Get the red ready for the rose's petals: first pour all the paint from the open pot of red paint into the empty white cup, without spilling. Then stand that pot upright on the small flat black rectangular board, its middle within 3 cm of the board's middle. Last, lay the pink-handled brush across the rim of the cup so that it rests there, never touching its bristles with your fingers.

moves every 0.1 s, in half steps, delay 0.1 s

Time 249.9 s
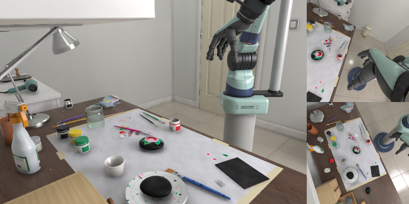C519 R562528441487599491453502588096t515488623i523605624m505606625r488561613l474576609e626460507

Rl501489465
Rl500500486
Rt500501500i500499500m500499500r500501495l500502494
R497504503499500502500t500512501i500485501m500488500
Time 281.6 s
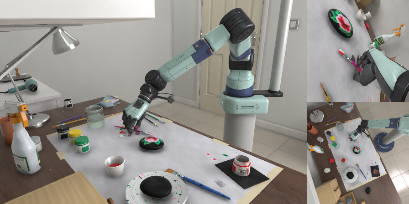C519 R479603460471595511450494414003t517534606i518561608m506543574r490540566l478539560e584503472

Rt500497500i500495500
Rt500496500i500495500
Ri500495500
Rt500501500i500500499
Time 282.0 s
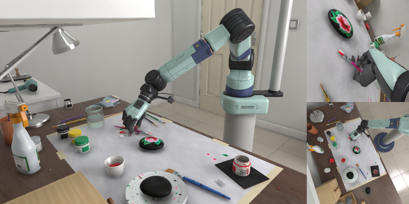C519 R479603460470595511450494414002t517532606i519555608m506543574r490540566l478539560e584503472

Rt501505499i501499499m500500498r500500498l501500499
Rt501508498i501497498m500500497r500500497l501500497
Rm500500497r500500497
Rt500502499i500498499m500500497r500500497l501500497
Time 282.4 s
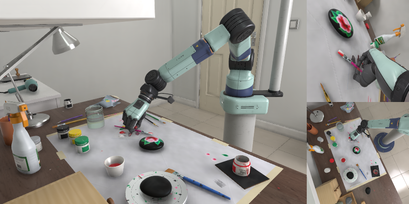C519 R479603460471595511450494414000t518535606i520553607m506543573r490540564l479539558e584503472

Rm500500497r500500497
Rm500500497r500500497l500500498
Rt500503499i500496499m500500497r500500497l500500498
hold
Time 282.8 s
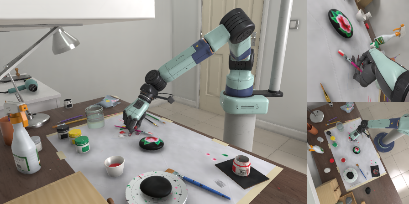C519 R479603460471595511450494414000t517535606i519553607m506543569r490540561l479539555e584503472

Ri501496498m500500497r500501498l500501498
Rt501505498i501495498
Ri501495497m500501497r499501498
R499500502r499501498l500501499
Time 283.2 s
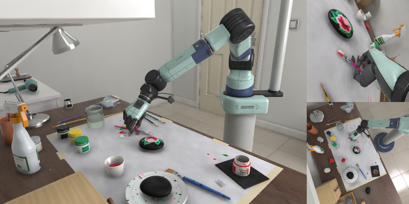C519 R479603460471595511450494414000t517535606i519553608m506543565r491541558l479540553e584503472

R499498502t501506497i501494497
R498490501m500501499r500501499l500501499
R496480501r500502499
R494464500
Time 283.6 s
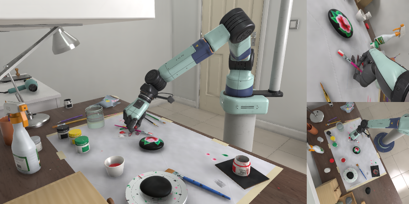C519 R479603460471595511450494414000t517535606i519553608m506545563r490542557l478541552e584502473

R492450500i501495497
R490438493t500503498i500497498e511474512
R487432486500498500500t500503499m500499502r500499501l500500501e512476508
R488438470500496500500m500499503r500499502l501499502e512486503
